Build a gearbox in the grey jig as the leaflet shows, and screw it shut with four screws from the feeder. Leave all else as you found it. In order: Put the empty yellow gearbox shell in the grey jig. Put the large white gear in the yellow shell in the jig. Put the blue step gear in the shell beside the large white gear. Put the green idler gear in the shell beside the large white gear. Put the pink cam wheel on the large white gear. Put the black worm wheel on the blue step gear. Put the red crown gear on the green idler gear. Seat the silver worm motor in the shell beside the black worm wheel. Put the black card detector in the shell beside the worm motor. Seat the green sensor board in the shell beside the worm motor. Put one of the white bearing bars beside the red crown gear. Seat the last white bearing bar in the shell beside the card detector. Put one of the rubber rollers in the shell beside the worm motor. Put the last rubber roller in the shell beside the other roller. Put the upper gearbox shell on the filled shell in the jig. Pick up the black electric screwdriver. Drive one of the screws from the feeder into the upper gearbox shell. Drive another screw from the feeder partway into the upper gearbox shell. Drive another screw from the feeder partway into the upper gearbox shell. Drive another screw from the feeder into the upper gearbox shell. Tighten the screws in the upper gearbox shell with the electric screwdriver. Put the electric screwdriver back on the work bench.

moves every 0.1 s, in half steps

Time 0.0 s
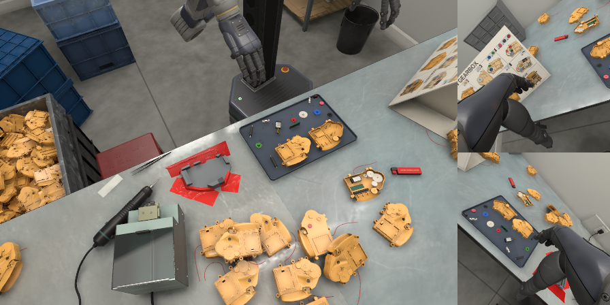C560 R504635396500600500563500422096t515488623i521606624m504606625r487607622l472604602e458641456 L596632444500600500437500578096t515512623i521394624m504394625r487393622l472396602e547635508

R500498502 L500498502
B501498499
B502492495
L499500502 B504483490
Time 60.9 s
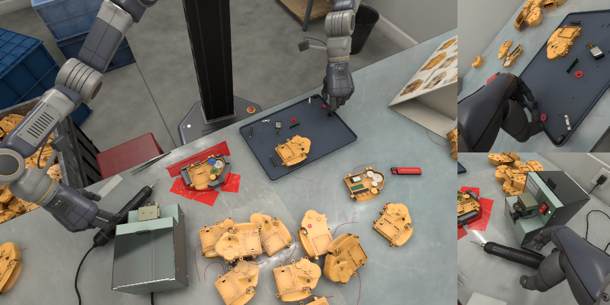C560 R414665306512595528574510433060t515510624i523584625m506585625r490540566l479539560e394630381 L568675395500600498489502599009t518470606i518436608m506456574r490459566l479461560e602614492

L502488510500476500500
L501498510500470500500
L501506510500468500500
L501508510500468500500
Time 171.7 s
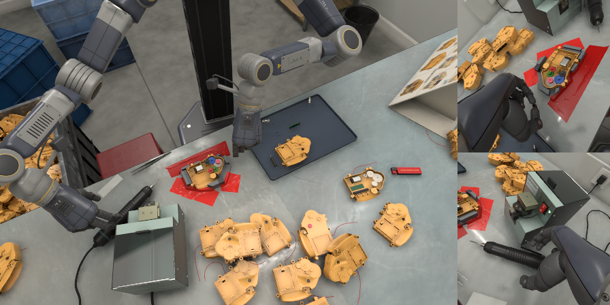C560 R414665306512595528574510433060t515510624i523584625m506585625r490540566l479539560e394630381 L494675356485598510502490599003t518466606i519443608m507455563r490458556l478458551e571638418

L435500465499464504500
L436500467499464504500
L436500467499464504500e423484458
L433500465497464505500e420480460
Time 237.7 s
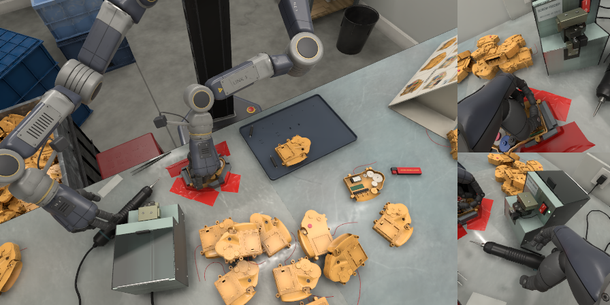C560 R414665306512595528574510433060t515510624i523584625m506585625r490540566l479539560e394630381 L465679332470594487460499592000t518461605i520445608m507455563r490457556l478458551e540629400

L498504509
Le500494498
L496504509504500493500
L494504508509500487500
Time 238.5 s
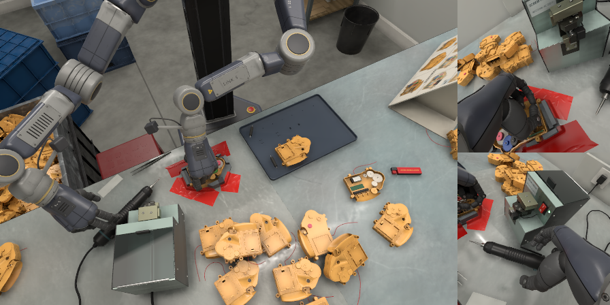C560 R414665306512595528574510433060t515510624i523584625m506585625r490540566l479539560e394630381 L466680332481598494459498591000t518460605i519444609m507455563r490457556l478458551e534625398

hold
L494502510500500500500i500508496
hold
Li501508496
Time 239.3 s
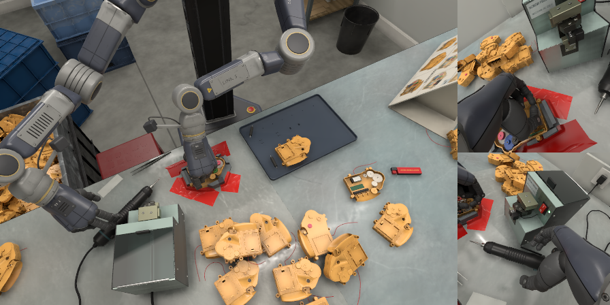C560 R414665306512595528574510433060t515510624i523584625m506585625r490540566l479539560e394630381 L465679332481598494459498591000t518462606i519446607m507455563r490457556l478458551e534625398

hold
Lt501496497i501505498
hold
hold
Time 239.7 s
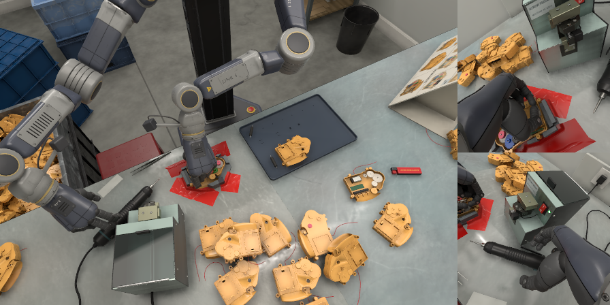C560 R414665306512595528574510433060t515510624i523584625m506585625r490540566l479539560e394630381 L465678333481598494460498591000t518462606i519447606m507455563r490457556l478458551e534625398

L499504502498504499500
L499504502498510499500
L500504502495514497500
L500504502493516498500
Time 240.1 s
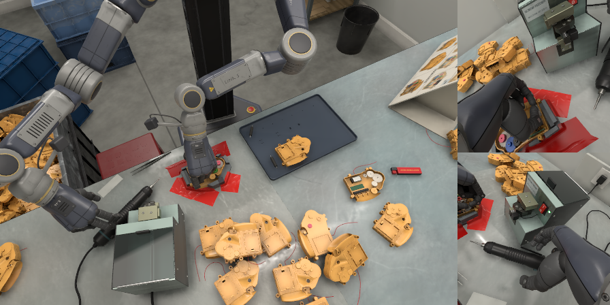C560 R414665306512595528574510433060t515510624i523584625m506585625r490540566l479539560e394630381 L465679332482598493467501594000t518462605i519447607m507455563r490457556l478458551e535625398

L499504502493518498500
L500506502495514497500
L500510502498508499500
L501512504
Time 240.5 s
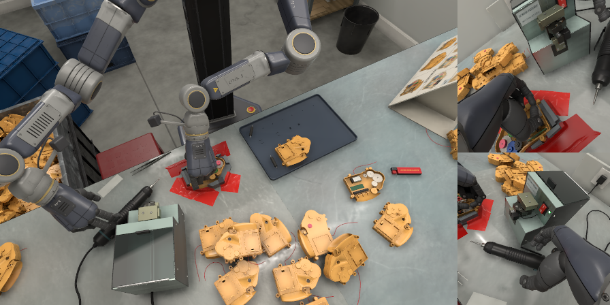C560 R414665306512595528574510433060t515510624i523584625m506585625r490540566l479539560e394630381 L465679332483598491475504597000t518462605i519446607m507455563r490457556l478458551e538626399

L499512504500502500500
hold
hold
L500502508t499499500i501506497
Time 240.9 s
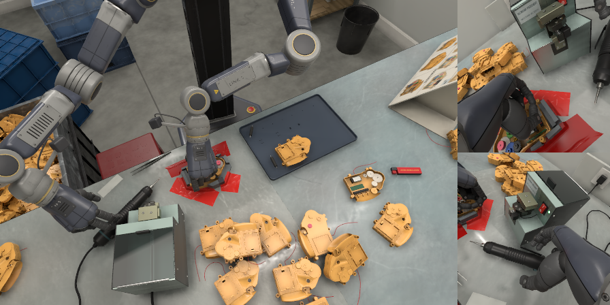C560 R414665306512595528574510433060t515510624i523584625m506585625r490540566l479539560e394630381 L466681331483598491475504597000t519459603i519446608m507455563r490457556l478458551e538626399

hold
L500502508500500498500
L498502509502502491500
L496502507505502486500
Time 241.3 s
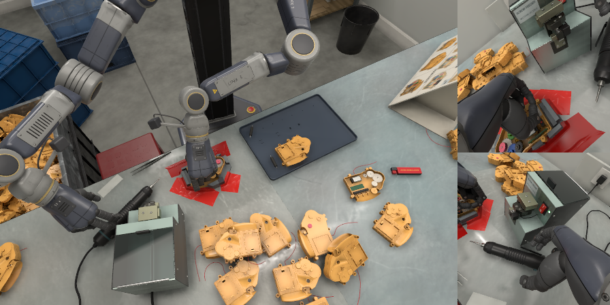C560 R414665306512595528574510433060t515510624i523584625m506585625r490540566l479539560e394630381 L466681331487599492476504597000t518458603i519446608m507455563r490457556l478458551e537626399

L493502506504502484500e465482490
L493502506504502484500
L494502508503502489500
hold
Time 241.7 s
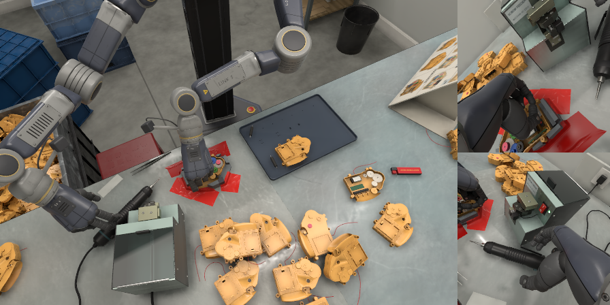C560 R414665306512595528574510433060t515510624i523584625m506585625r490540566l479539560e394630381 L466681331497600495477504597000t518458603i519445608m507455563r490457556l478458551e532623397

hold
L498494509
L498486509500500500500t500502501i501503498m500501502r500501502l500501501
L501480510502494500500t500505502i500498499m500500505r500502507l501501503
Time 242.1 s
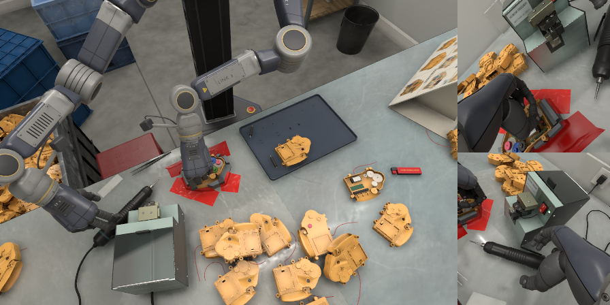C560 R414665306512595528574510433060t515510624i523584625m506585625r490540566l479539560e394630381 L466679332497600495476504597000t518459604i519447607m507456564r490458557l478459551e532622397

L504476509504488499500t500506503i499494501m500503508r500502506l501502507
L510472508505482497500t500513502i498486501m500501508r500501508l500501505
L513474509505480497500t499513503i498487501l500501503
L508478508503482497500m500499504r500501503l500500502
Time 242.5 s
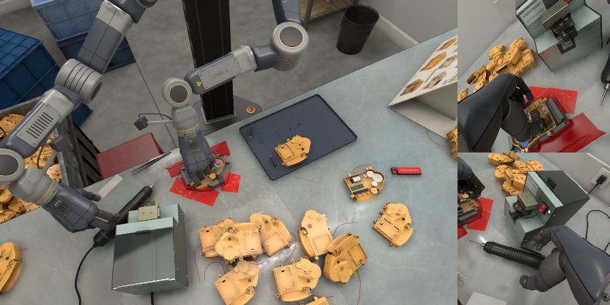C560 R414665306512595528574510433060t515510624i523584625m506585625r490540566l479539560e394630381 L467674334499600499463501593013t517473607i517433608m507457572r490459565l478460557e529620396

L508484506503488497500t499504500r500500501
Lt500501499l500500502
hold
hold
Lt504498501i500497502m500500501
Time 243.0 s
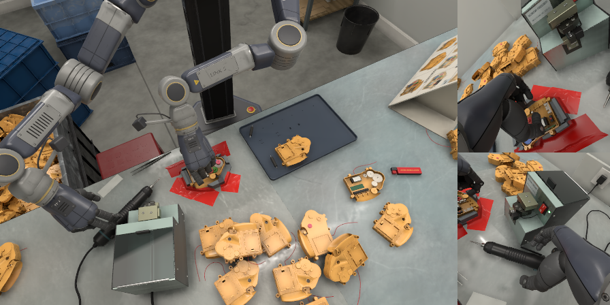C560 R414665306512595528574510433060t515510624i523584625m506585625r490540566l479539560e394630381 L468672334500600500460500592016t517475607i517431608m507456574r490460566l478461559e528618396

Lt525485503i499479508m499501515r500501505l500500501
Lt543467495i502452506m497471545r498491535l500501514
Lt545449482i504436491m497419544r493449554l493479541
Lt524442469i509451485m499398516r493405533l482436538
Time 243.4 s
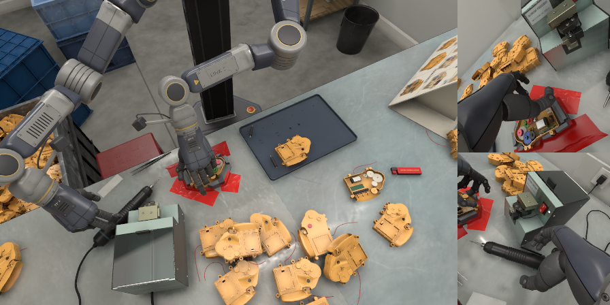C560 R414665306512595528574510433060t515510624i523584625m506585625r490540566l479539560e394630381 L468672334500600500460500592031t566437600i519375611m503408626r486436614l477455588e528618396

Lt496449468i508476487m501421488r494405498l482421514
Lt487469479i506491492m501464481r498441477l486437487
Lt491488492i503497497m500492493l496477488
Lt497502504i502505505m500523513r500505504l499494495
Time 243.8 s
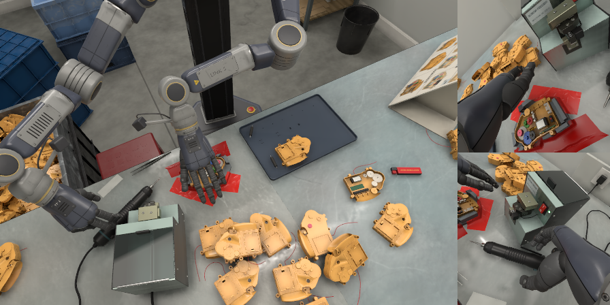C560 R414665306512595528574510433060t515510624i523584625m506585625r490540566l479539560e394630381 L468672334500600500460500592027t558398574i526360600m504353608r482357599l459382590e528618396

Lt495512513i502518515m500580513r503554522l502517511
Lt486518518i502524518m501604474r507598498l511560509
Lt479519514i502519512m501580446r507592457l518580478
Lt480514510m501533448r508553441l515560455
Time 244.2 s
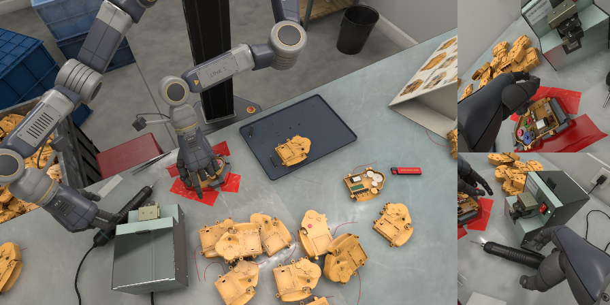C560 R414665306512595528574510433060t515510624i523584625m506585625r490540566l479539560e394630381 L468672334500600500460500592000t541416593i529384618m505460581r490460586l472455588e528618396

Lt488507503i500508504r503512461l509523458
Lt495502500m500500493r499501487l503500481
Lt499502499m500499495r499499494l501499493
L501498506500502500500m500499495
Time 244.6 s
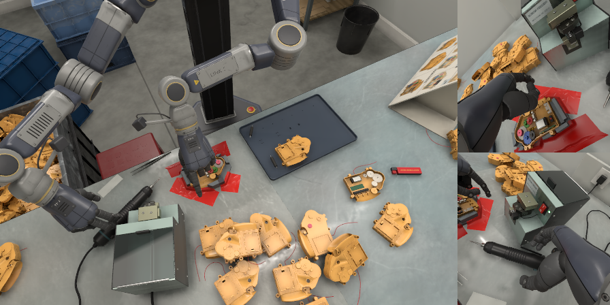C560 R414665306512595528574510433060t515510624i523584625m506585625r490540566l479539560e394630381 L468672334500600500460500592000t533421594i529390621m505461566r490463561l478462556e528618396

L504500509500506500500i500501500r500499497
L508500516500514500500
L511502526500522500500e539504500
L512502532500526500500e548504502
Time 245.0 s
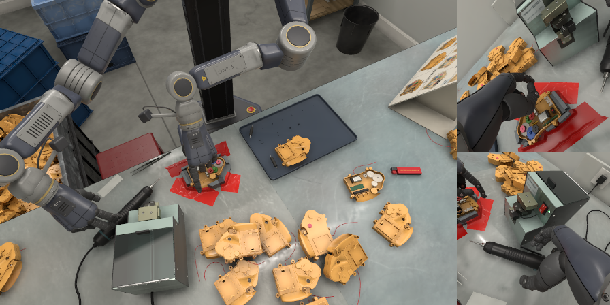C560 R414665306512595528574510433060t515510624i523584625m506585625r490540566l479539560e394630381 L469673338500600500472500596000t533422594i529390621m505460564r490462559l478462555e533619396

L513502534500530500500e553506505
L513504536500534500500
L514504538500534502500
L513502536500530502500
